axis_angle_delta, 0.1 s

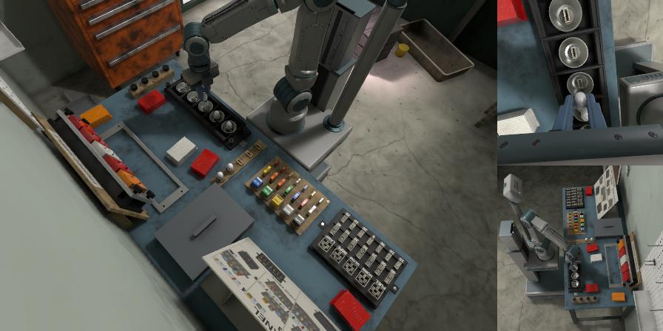R 313 -199 102, -1 1 -100, -100 9 1, 19. Base. Camera 713 377 873, -36 -30 -88, -71 70 5

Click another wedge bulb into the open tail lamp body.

position: -0.1 -0.4 -2.8; rotation: -0.99 0.09 0.12 0.4; gripper: 0.9
base: 0.0 0.0 0.0
